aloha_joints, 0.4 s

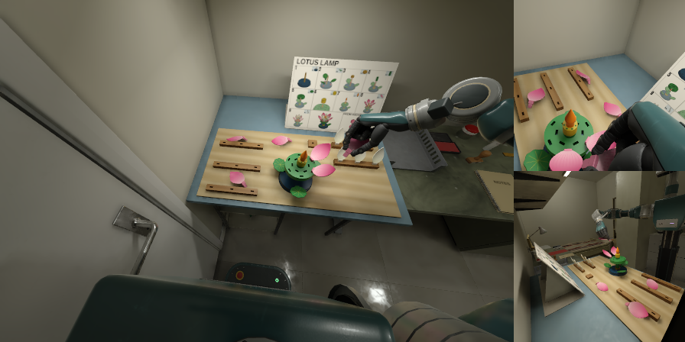R joints 104 77 -105 105 126 -58 -15, 461 -225 241, -29 31 -90, 76 66 -2, 5, tips 16 32 124, 16 59 125, 7 45 63, -10 43 56, -22 42 51. Torso joints 732. Base. Head 7 58. Camera 121 2 619, 53 6 -85, 11 -99 0
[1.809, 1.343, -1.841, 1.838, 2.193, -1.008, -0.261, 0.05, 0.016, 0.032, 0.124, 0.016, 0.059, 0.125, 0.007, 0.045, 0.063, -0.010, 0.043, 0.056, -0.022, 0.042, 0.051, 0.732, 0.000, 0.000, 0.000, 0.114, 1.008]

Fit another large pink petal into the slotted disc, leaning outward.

[1.715, 1.054, -1.721, 1.664, 2.311, -1.347, -0.875, 0.00, 0.017, 0.039, 0.123, 0.017, 0.052, 0.123, 0.007, 0.045, 0.063, -0.010, 0.043, 0.056, -0.022, 0.042, 0.051, 0.732, 0.000, 0.000, 0.000, 0.114, 1.008]
